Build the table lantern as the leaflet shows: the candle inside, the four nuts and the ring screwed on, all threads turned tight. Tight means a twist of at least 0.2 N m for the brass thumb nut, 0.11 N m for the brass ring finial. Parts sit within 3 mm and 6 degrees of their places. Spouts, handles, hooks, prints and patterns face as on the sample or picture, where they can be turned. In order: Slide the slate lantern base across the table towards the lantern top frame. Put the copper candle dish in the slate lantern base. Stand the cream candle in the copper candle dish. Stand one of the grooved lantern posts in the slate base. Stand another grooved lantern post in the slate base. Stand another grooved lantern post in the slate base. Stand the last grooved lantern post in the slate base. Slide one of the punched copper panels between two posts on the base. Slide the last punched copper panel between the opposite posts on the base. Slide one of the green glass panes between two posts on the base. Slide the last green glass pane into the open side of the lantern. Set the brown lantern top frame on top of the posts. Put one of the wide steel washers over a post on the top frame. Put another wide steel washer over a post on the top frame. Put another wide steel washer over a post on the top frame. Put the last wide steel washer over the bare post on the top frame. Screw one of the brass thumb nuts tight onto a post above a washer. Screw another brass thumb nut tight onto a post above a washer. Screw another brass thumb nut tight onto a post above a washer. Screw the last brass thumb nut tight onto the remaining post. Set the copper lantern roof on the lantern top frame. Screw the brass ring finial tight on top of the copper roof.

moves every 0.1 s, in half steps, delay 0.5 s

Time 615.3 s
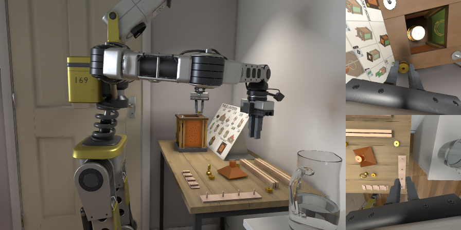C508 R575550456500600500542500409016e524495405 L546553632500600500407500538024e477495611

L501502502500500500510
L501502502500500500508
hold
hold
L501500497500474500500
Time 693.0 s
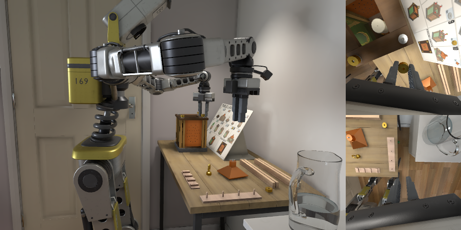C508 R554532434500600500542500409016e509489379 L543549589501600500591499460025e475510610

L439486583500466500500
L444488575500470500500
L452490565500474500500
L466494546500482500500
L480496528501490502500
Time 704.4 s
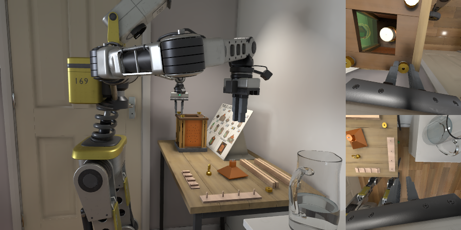C508 R554532434500600500542500409016e509489379 L514554628500600500400500509025e445480615

hold
hold
L500500500500500500510
L500500500500500500506
hold
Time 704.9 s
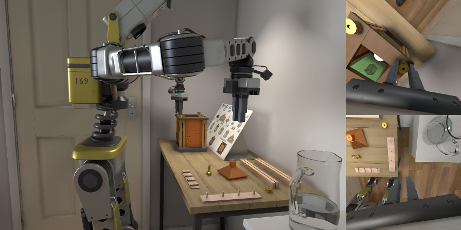C508 R554532434500600500542500409016e509489379 L514554628500600500444500583025e445480615

hold
L500500500500492500500
L500500500500454500500e498508501
L500500500500414500500
L500500500500396500500
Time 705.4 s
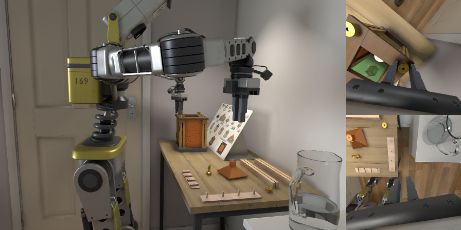C508 R554532434500600500542500409016e509489379 L514554628500600500445500583031e445480615

L500500500500392500500
L500500500500392500500
L500500500500392500500
L500500500500392500500
L500500500500394500500
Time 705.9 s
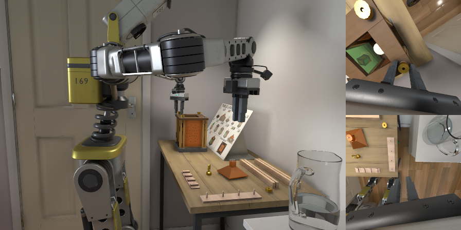C508 R554532434500600500542500409016e509489379 L514554628500600500409500542031e445481615

L500500500500394500500
L500500500500392500500
L500500500500392500500
L500500500500392500500
L500500500500394500500
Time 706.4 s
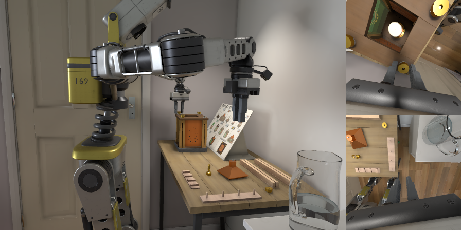C508 R554532434500600500542500409016e509489379 L514554628500600500417500444031e445481615

L500500500500394500500
L500500500500392500500
L500500500500392500500e500502500
L500500500500392500500
L500500500500392500500
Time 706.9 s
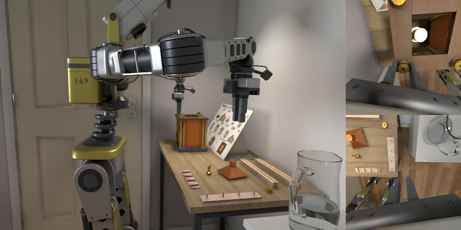C508 R554532434500600500542500409016e509489379 L514554628500600500495500400031e445480615

L500500500501394502500
L500500500501394502500
L500500500500392500500
L500500500500392500500
L500500500500392500500e498506501
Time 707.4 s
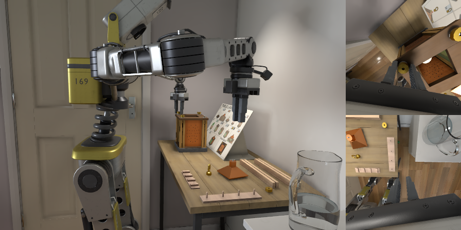C508 R554532434500600500542500409016e509489379 L514554628500600500588500453031e445480615

L500500500500400500500
L500500500500440500500
L500500500500480500500
L500500500
hold
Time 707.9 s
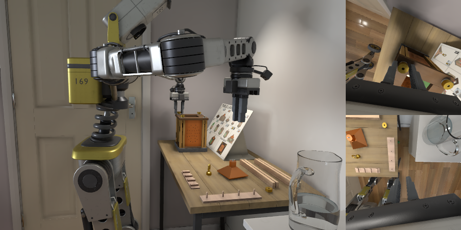C508 R554532434500600500542500409016e509489379 L514554628500600500591500543031e445479615

L500500500500500500481
L500500500
hold
hold
L500500500500508500500
L500500500500546500500
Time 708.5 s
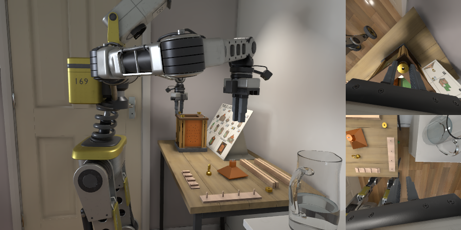C508 R554532434500600500542500409016e509489379 L514554628500600500568500573031e445480615

L500500500500586500500
L500500500500604500500
L500500500500608500500
L500500500500608500500
L500500500500608500500
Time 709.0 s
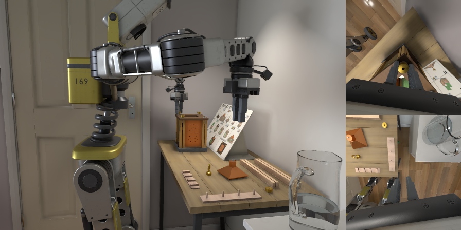C508 R554532434500600500542500409016e509489379 L514554628500600500574500568024e445480615

L500500500500608500500
L500500500500606500500
L500500500500606500500
L500500500500608500500
L500500500500608500500
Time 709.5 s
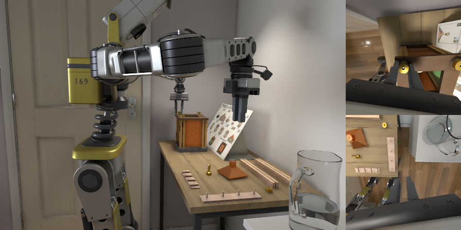C508 R554532434500600500542500409016e509489379 L513554628500600500594500466024e445480615

L500500500500608500500
L500500500500608500500
L500500500500608500500
L500500500500608500500
L500500500500608500500
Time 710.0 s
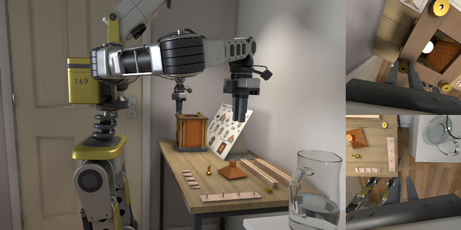C508 R554532434500600500542500409016e509489379 L513554628500600500519500402024e445480615

L500500500500608500500
L500500500500608500500e498510501
L500500500500606500500
L500500500500606500500
L500500500500608500500
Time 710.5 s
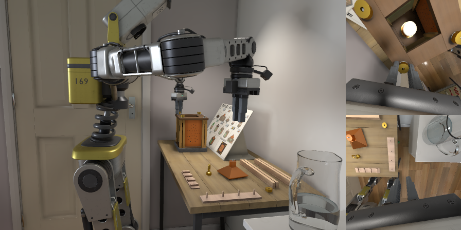C508 R554532434500600500542500409016e509489379 L513554628500600500433500426024e445480615

L500500500500608500500
L500500500500608500500
L500500500500600500500
L500500500500562500500
L500500500500522500500
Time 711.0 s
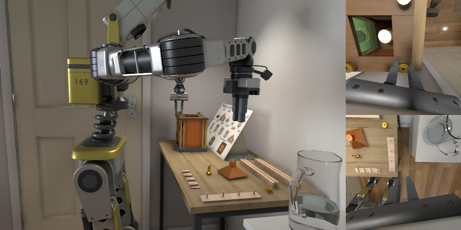C508 R554532434500600500542500409016e509489379 L514554628500600500404500529024e445481615

hold
hold
L500500500500500500510
L500500500500500500508
hold
